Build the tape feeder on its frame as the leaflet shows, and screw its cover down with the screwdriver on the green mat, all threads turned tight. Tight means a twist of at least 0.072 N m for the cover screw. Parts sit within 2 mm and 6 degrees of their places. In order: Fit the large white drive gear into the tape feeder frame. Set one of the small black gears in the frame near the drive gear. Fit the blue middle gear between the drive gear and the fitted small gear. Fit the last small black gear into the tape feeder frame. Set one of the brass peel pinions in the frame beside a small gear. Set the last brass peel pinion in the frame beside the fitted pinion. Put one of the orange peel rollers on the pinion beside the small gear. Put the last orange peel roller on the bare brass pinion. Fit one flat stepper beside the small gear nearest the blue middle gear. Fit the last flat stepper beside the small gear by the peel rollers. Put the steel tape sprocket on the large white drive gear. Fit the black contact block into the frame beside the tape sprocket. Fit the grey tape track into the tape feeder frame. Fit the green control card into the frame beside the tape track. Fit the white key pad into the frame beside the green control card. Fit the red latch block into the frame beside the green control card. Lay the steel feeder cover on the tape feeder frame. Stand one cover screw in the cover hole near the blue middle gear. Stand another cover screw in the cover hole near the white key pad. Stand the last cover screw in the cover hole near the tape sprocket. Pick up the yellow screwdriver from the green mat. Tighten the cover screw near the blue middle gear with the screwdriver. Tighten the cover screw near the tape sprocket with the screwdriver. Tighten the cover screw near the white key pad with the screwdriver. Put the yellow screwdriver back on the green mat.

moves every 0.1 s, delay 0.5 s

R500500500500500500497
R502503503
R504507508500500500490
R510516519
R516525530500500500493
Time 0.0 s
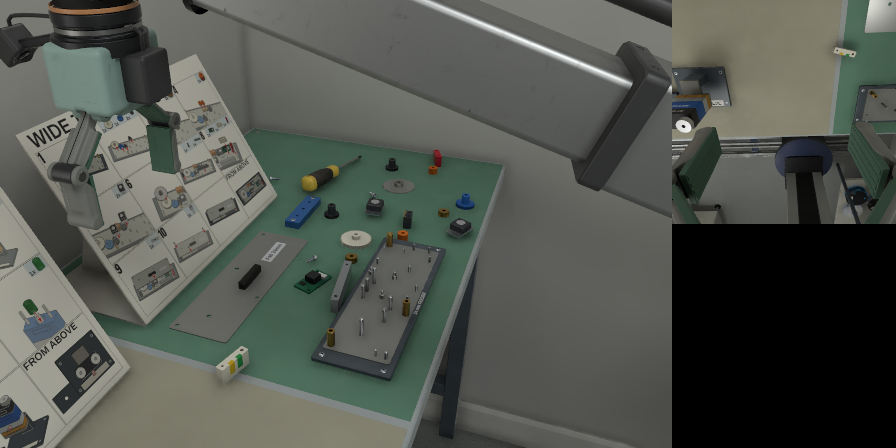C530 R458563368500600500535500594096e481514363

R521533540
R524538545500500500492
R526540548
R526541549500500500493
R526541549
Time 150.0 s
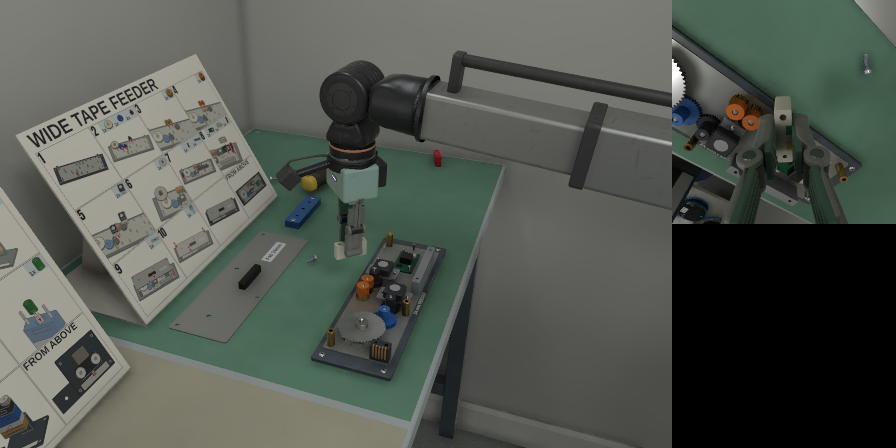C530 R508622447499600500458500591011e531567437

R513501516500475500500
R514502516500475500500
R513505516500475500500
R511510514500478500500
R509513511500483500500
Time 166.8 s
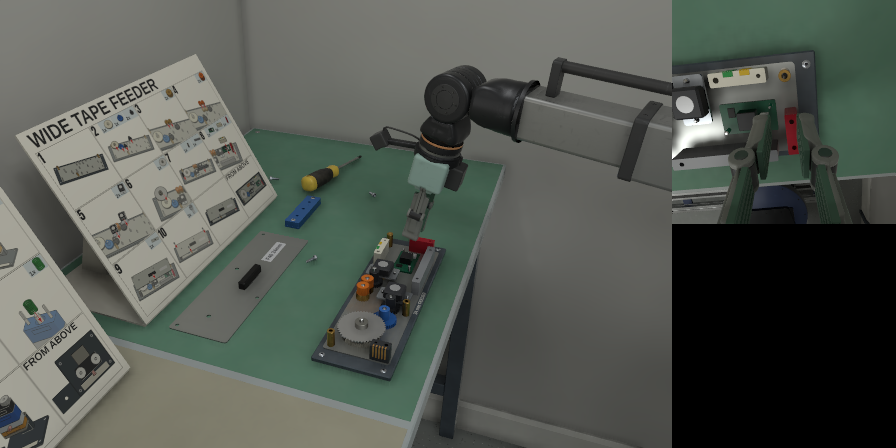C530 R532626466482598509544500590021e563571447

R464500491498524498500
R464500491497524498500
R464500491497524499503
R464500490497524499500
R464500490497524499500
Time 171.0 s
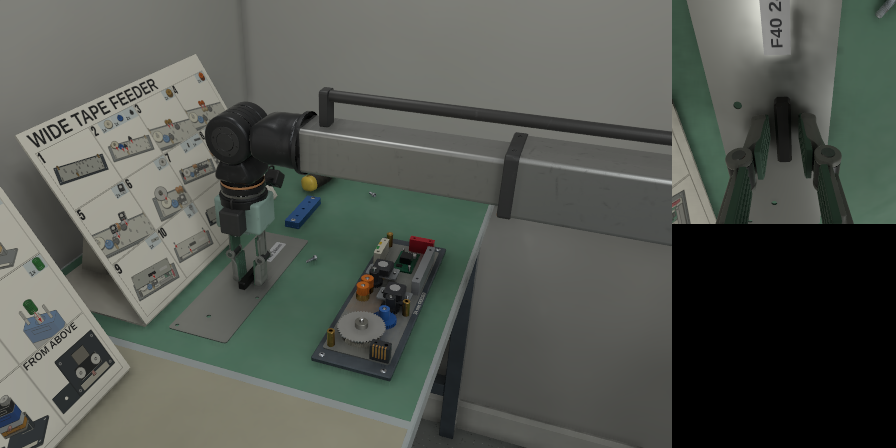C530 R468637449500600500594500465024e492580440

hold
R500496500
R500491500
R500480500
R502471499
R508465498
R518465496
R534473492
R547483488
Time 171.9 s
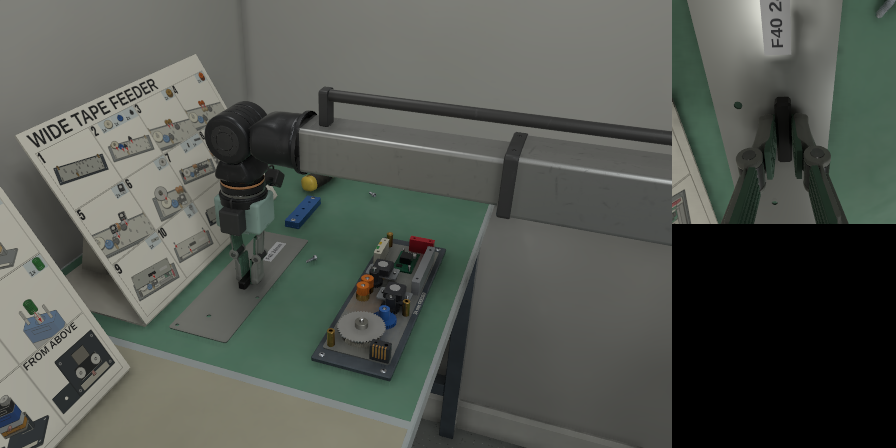C530 R468637449500600500594500465012e492580440

R558491486
R562496484
R564498484
R564499484
R565499485
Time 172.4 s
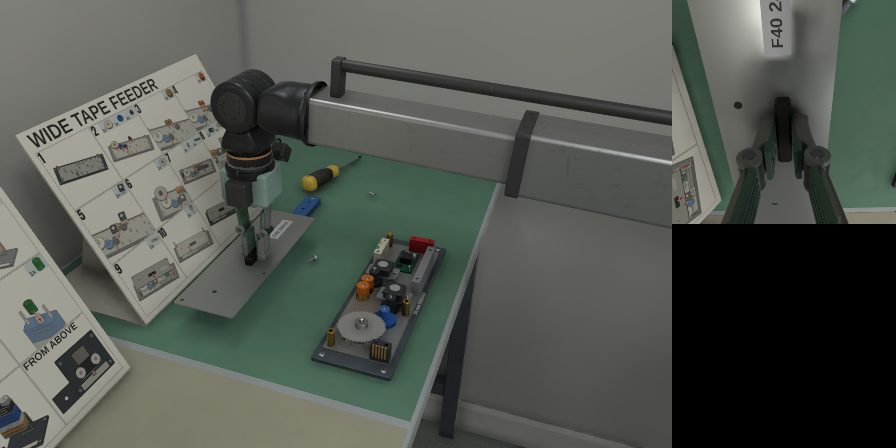C530 R473625448500600500594500465012e496569438

R564499485
R559500486
R551502487
R535504491
R519505495
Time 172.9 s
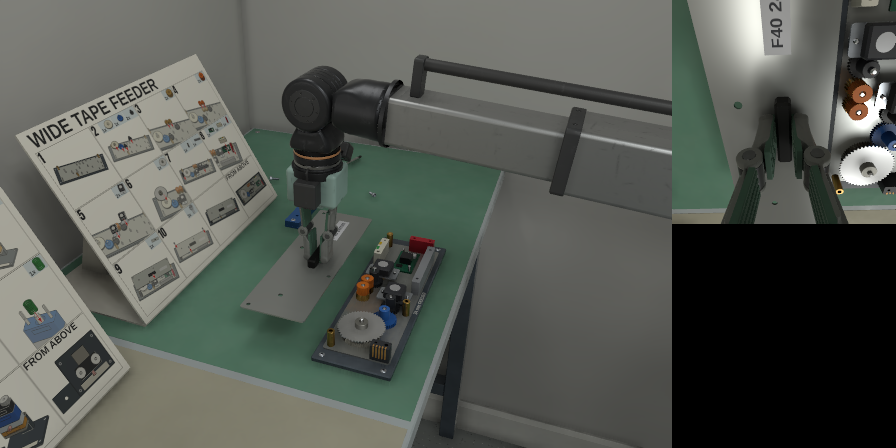C530 R498623442500600500594500465012e521568432

hold
hold
hold
hold
R500500500
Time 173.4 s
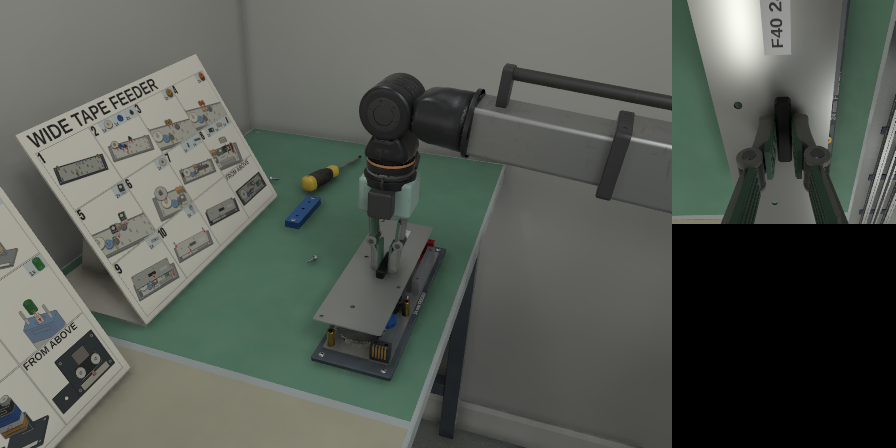C530 R522624436500600500594500465012e545569426

R500501501
R500502501
R500503501
R500504501
R501505500
R501505500
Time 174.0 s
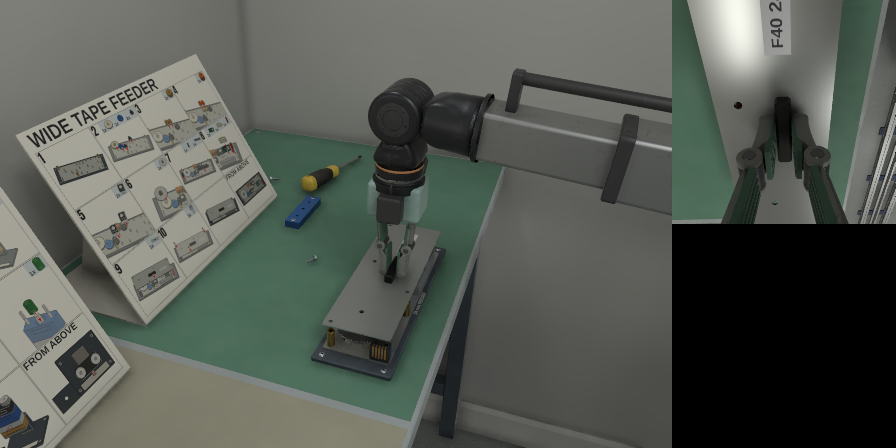C530 R522625436500600500594500465012e545570426

R501505500
R500504500
hold
hold
hold
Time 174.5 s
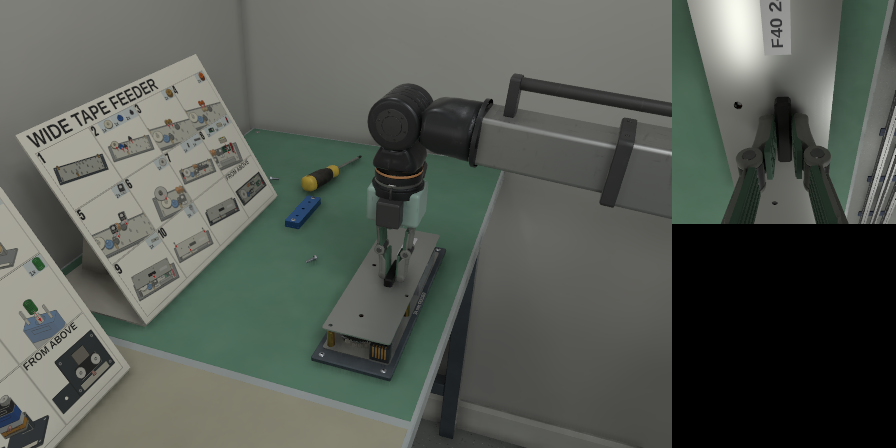C530 R522627436500600500594500465012e545571426

R500500500500500500510
R500500500500500500507
hold
hold
R500498500
R500494500
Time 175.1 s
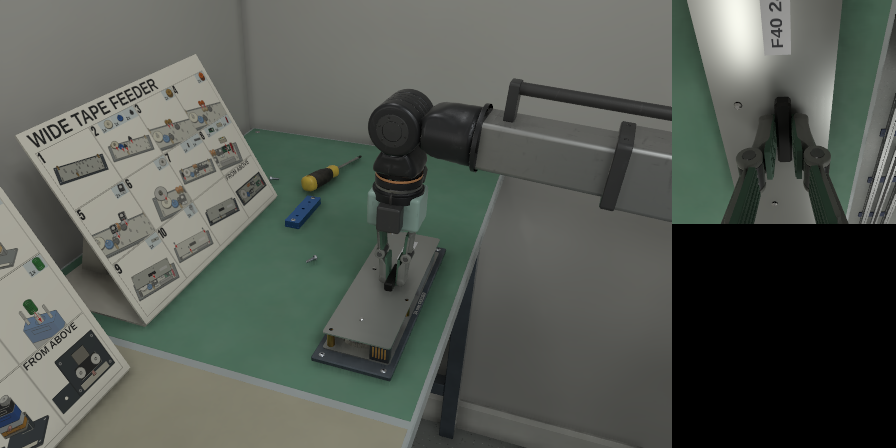C530 R522629436500600500594500465012e545573426

R500488505500499500500
R500483514500496500500
R500483529500492500500
R499488546500487500500
R499495558500483500500
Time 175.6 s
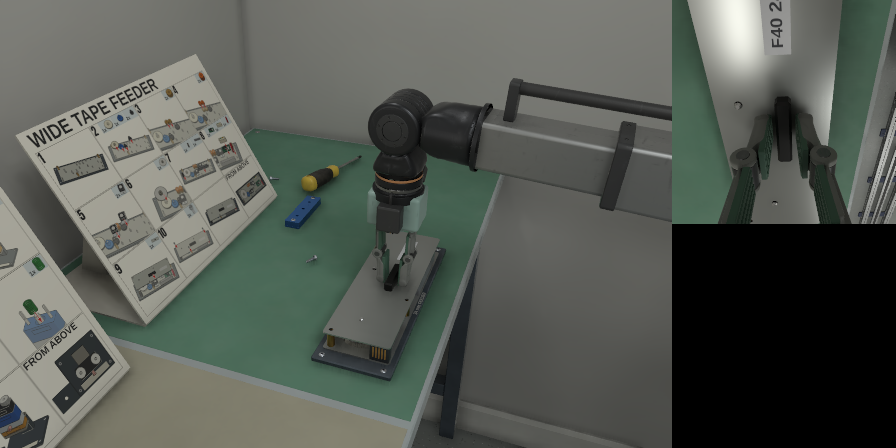C530 R522628436500600500594500465019e545572426

R499498565500482500500
R499500567500481500500
R499500567500481500500
R499500567500481500500
R499500567501481500500
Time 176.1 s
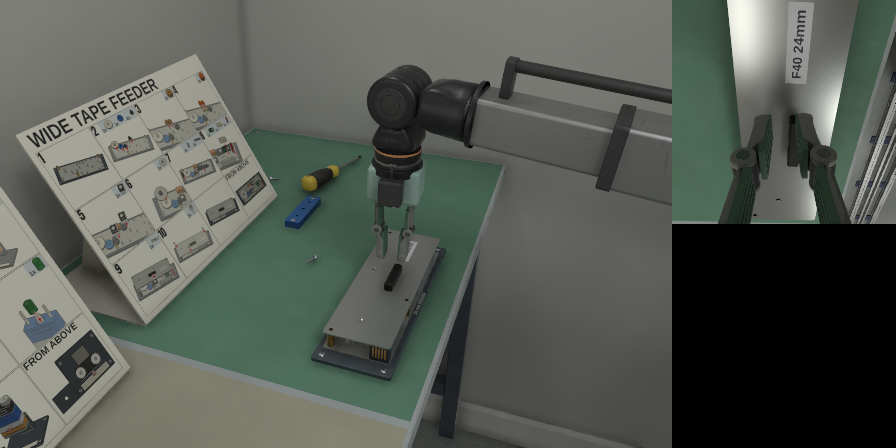C530 R522623446500600500597500474019e545568433

R499500567501481500500
R499500567501481500500
R500500567500481500503
R499500567500481500503
R499502564500482500503
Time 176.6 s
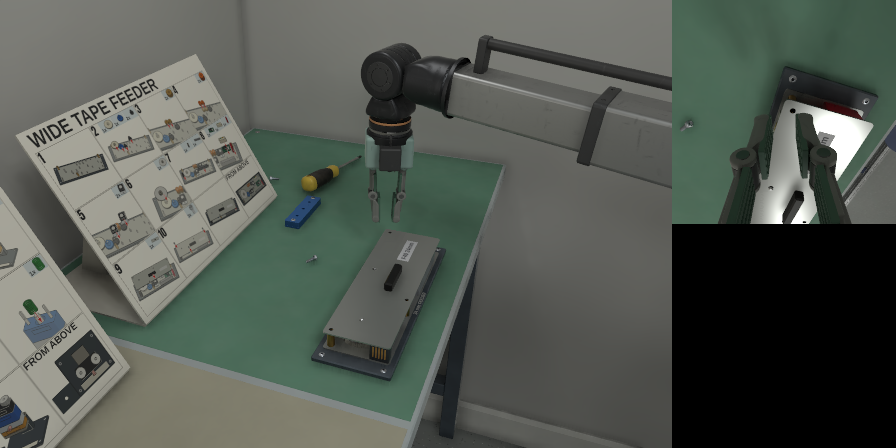C530 R522622476500600499600500503019e542567463

R499506560501483500500
R500511548501486500500
R500517535501490500500
R500518520
R500516510
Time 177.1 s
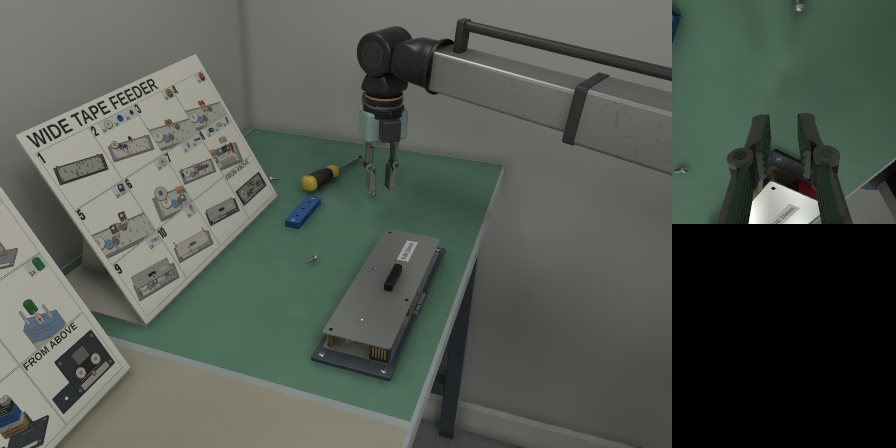C530 R521622501500600499596500528022e540567483

R500510503
hold
R500502500
hold
hold
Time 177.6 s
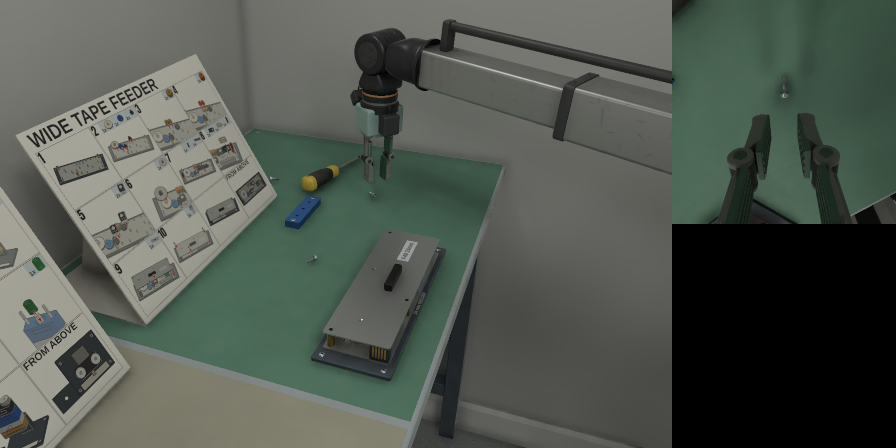C530 R521628518500600500590500543022e539572501

R500502500
R500504500500499500500
R500508500
R500511500
R500513500
R500514500
R500513500
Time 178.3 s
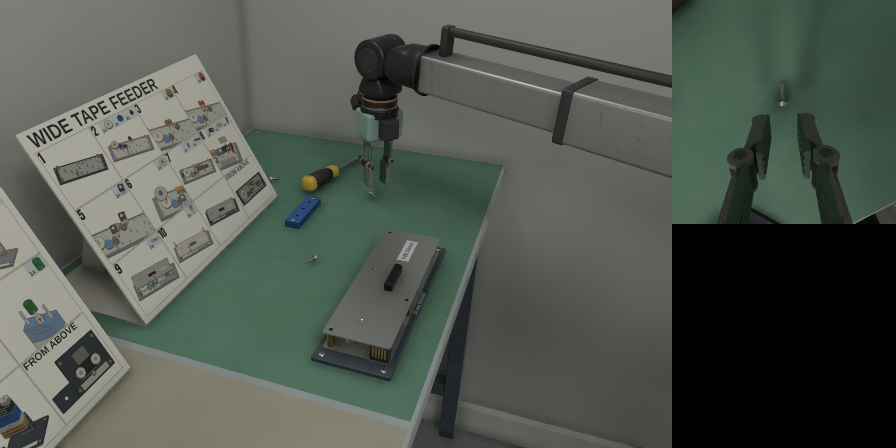C530 R521630518500600500590500543022e539574501

R500512500
R500509500
R500506500
hold
hold
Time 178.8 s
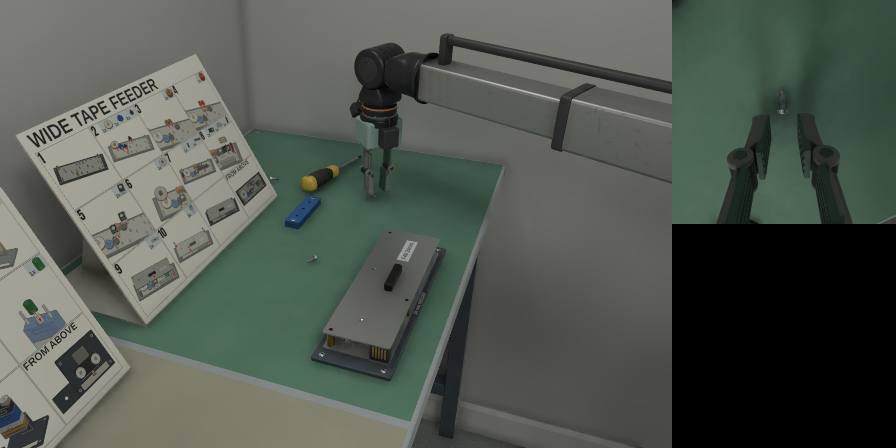C530 R521635518500600500590500544022e539578501

R500501500499500500478
hold
hold
hold
hold
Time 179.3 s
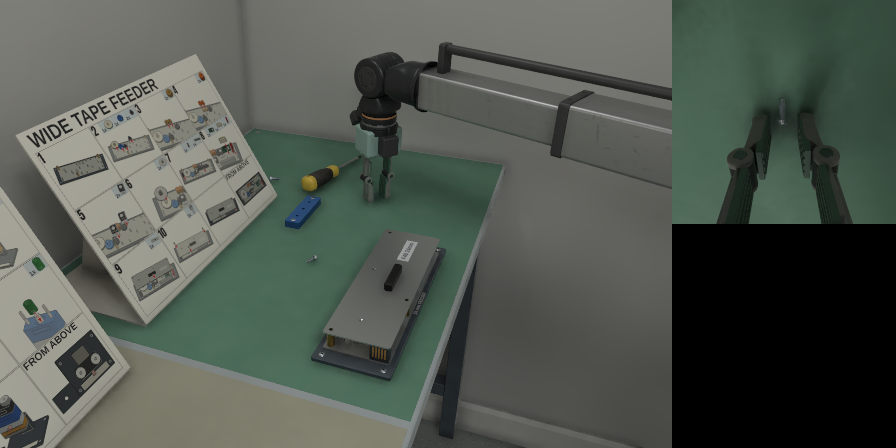C530 R521638518500600500590500544022e539581501

hold
hold
hold
R500495500
R500490500
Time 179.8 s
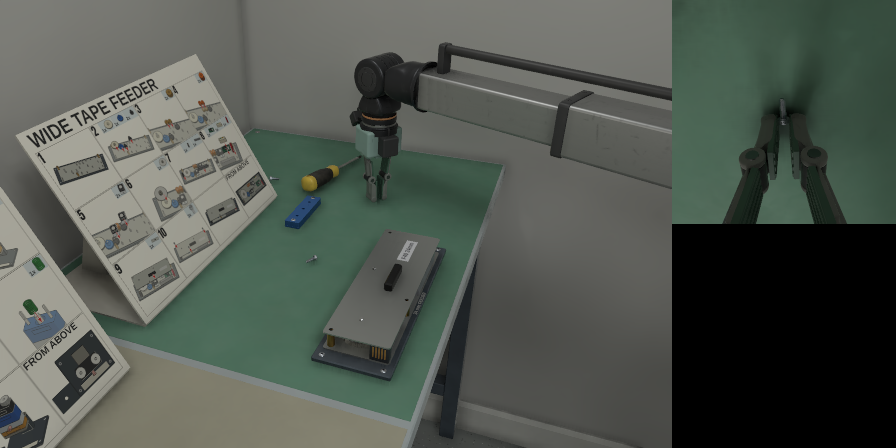C530 R521638518500600499590500544008e539581501

R500480500
R500471499
R500465496499501500500
R501462491497504499500
R502469481492509497500
R504479471488513495500
R504488464485516494500
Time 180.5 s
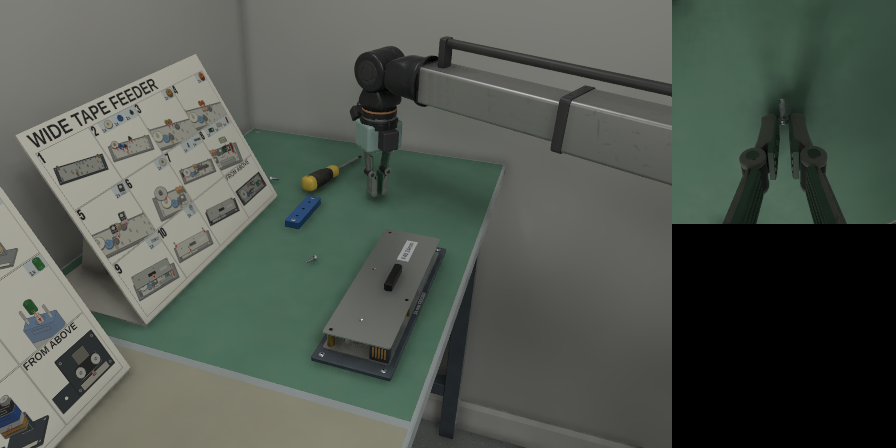C530 R521633518500600499590500544008e539576501

R504495461484517495500
R504498461483518496500
R504499461483518497500
R504499461482518497500
R504499461482518498500
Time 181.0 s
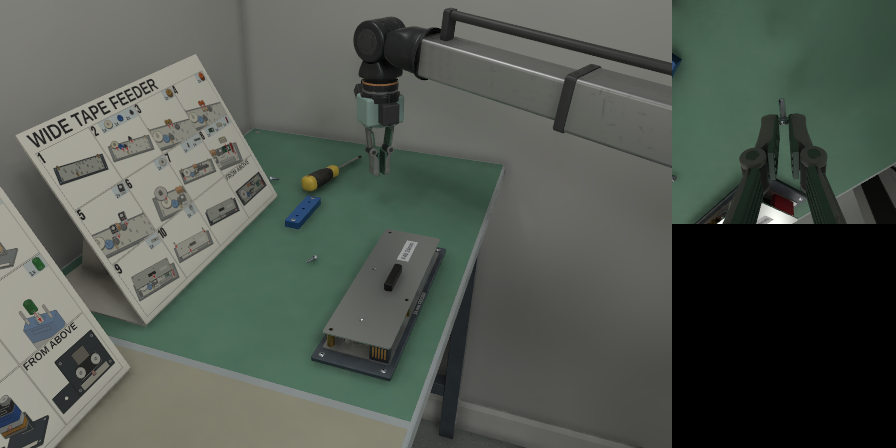C530 R522622511503600490594501534008e538567500

R504499461482518499500
R503499460483518501500
R503499460483518502500
R503499461483518502500
R503499461483518503500
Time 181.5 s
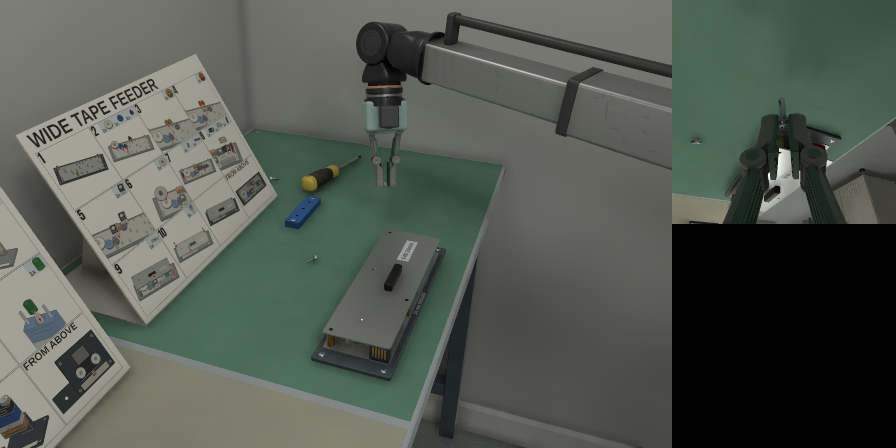C530 R523621495503594467600500509008e540568497

R503499461483518504500
R503499461483518505500
R502498461483518506500
R502498462484518506500
R502499462484518507500
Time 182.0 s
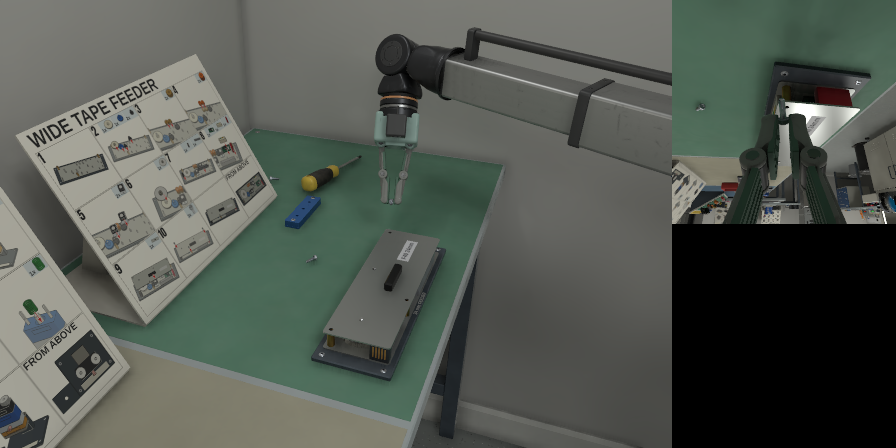C530 R525620479490583446599501483008e547573493

R503499462485518508500
R503498462485518509500
R503498462485518510500
R503498463486518510500
R503498463487518511500
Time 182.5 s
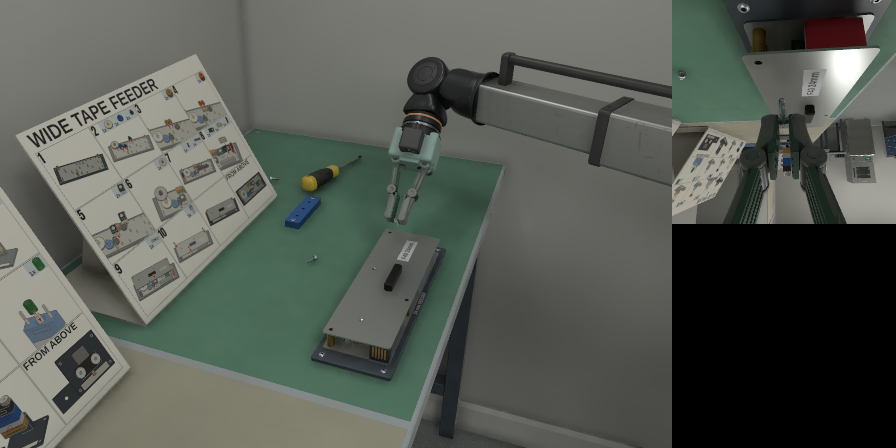C530 R526620461467566432590500456008e562582482

R503498463487518512500
R502498463488518512500
R503499463488518513500
R503502463490518513500
R503506465491517513500
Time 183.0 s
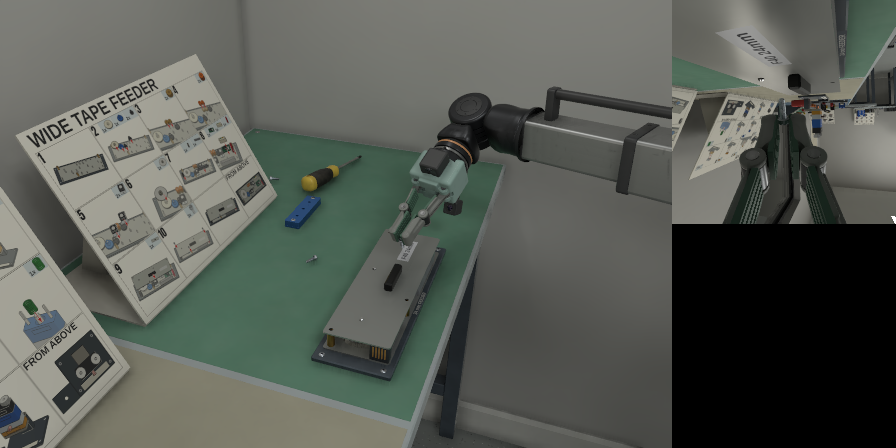C530 R527619448444548432578500437008e575589470

R502511473493513510500
R501514482495509507500
R501514491
R501511496499502502500
hold
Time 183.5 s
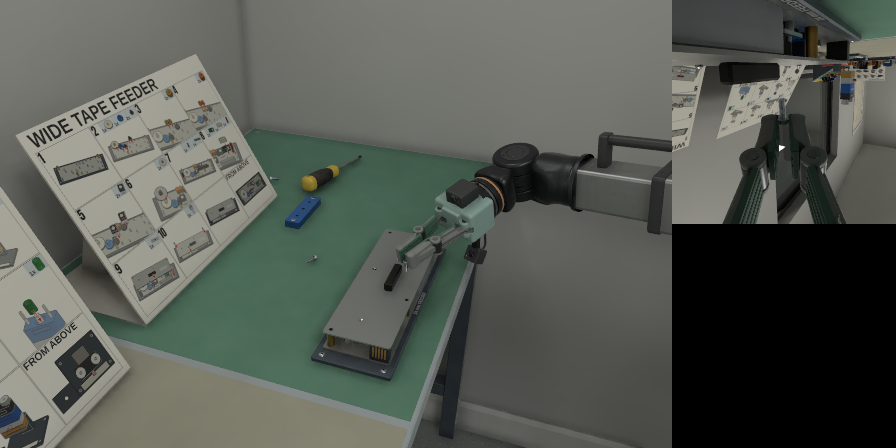C530 R528619431420523445557501418008e592602446

hold
R500501500
hold
hold
hold
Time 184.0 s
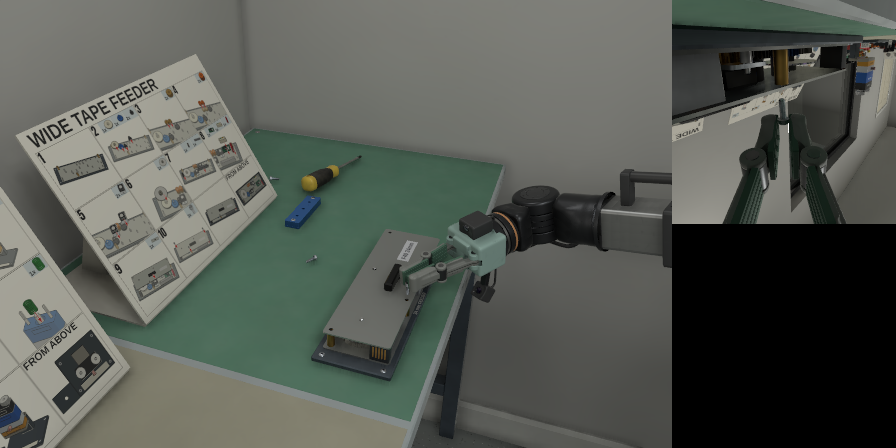C530 R528624426414515450550500413008e595609439

R500501500499500499500
R499503500498500498500
R499504500
R500505500
R500505500
R500505500
R500506501
R500506500
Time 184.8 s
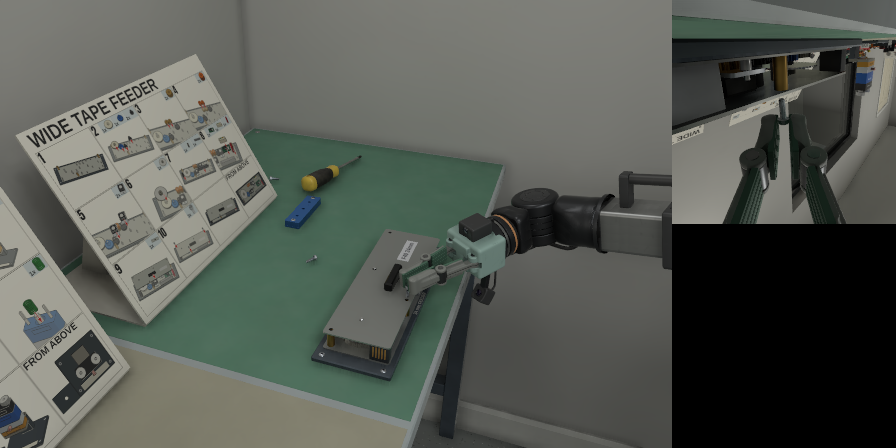C530 R528625426415515450550499414008e595610439

R500506500
R500505500
hold
hold
hold
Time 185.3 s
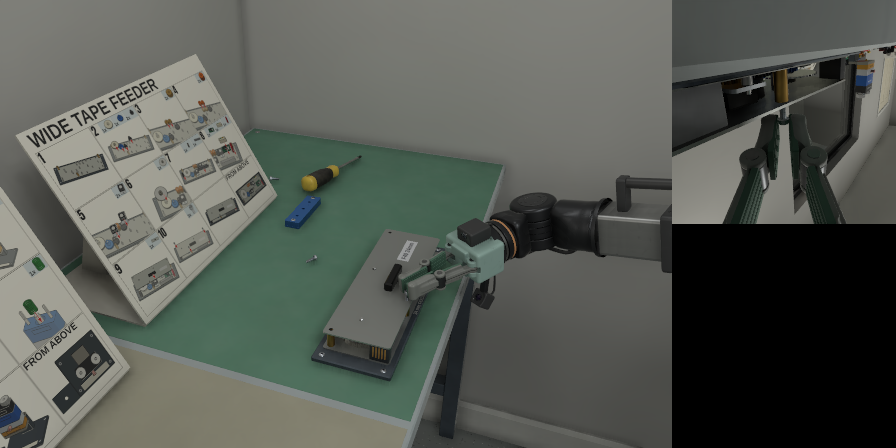C530 R528627426415515450550498414008e595611439

hold
R500500500500500500511
hold
hold
hold
R500498500
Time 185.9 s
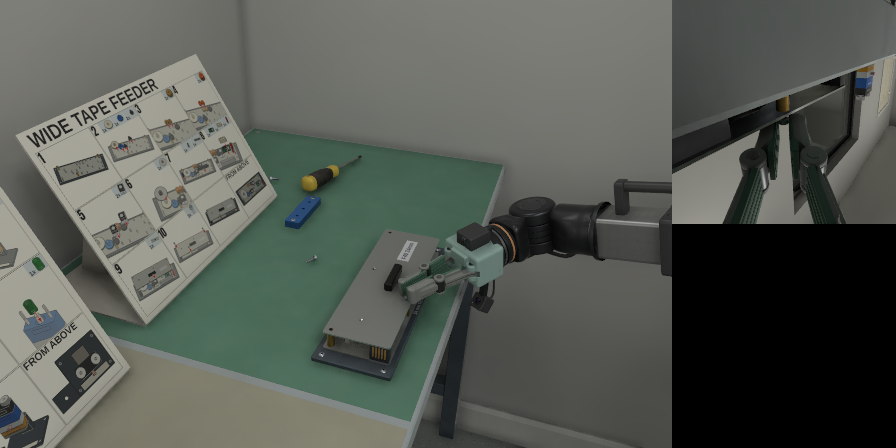C530 R528629426415515450550498414008e595613439

R500493500
R500485501
R499475502
R494471512502501498500
R485474527503503495500
R476482543505505491500
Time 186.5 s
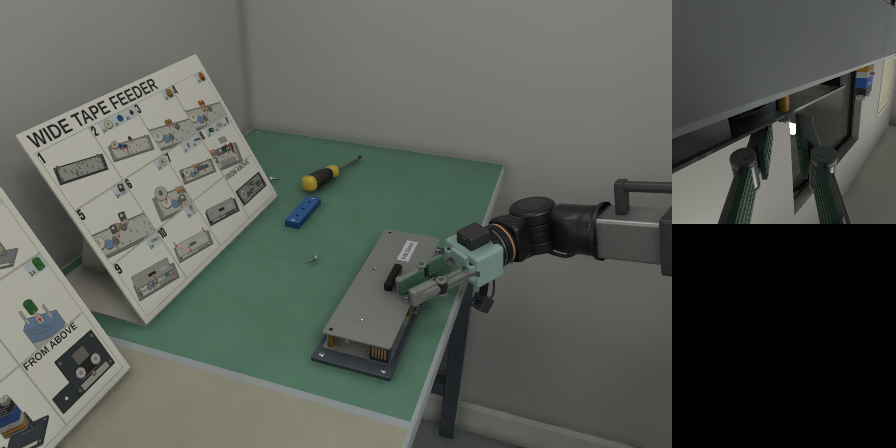C530 R528628426415515450550498414019e595612439

R469491555506506489500
R466497562506507488500
R465500564506507487500
R465501565506507487500
R465501565507507487500
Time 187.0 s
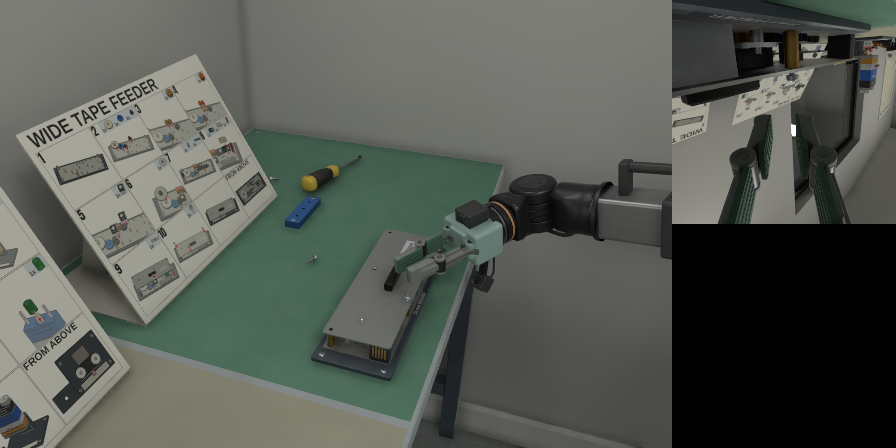C530 R527620429415518451549499413019e594604441

R465501565506508487500
R465501565506508486500
R465501565506508486500
R465501565505507486500
R466501564505507486500
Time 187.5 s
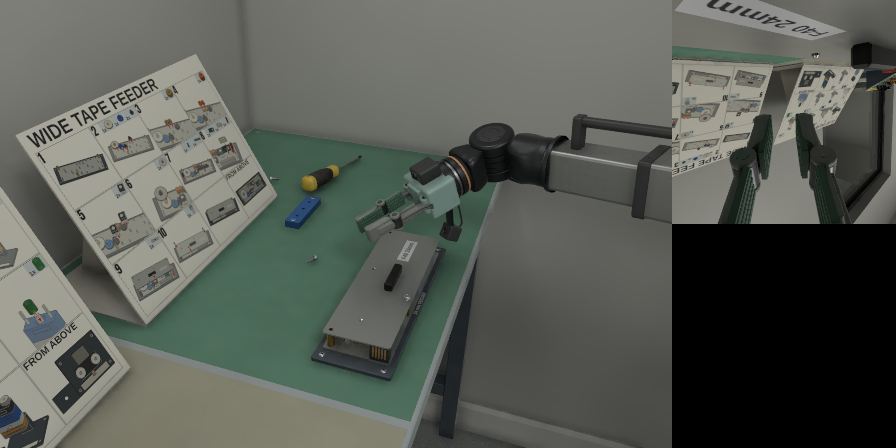C530 R512618456416538462541498409019e576593463

R466501564505507486500
R466501564504507486500
R465501565504508486500
R465501565504508485503
R465501564504508485500
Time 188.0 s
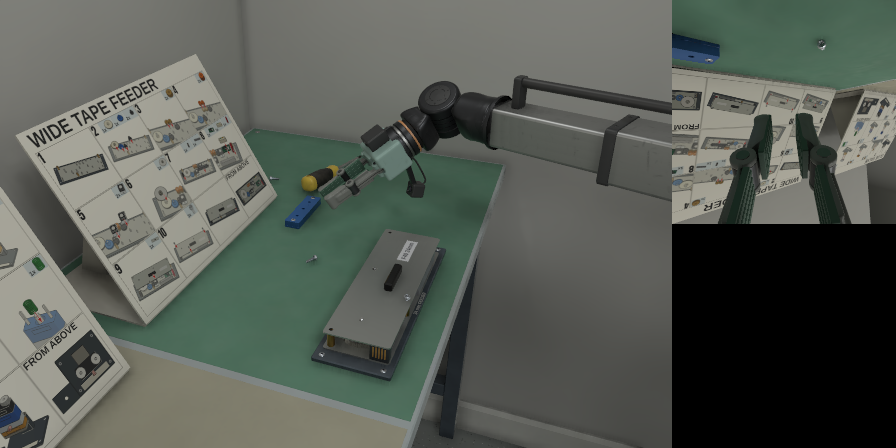C530 R497618483422557474531499405019e558584482

R466501563503507485500
R467502563503507486500
R469505559503507487500
R473511552502506488500
R478517540501505491500
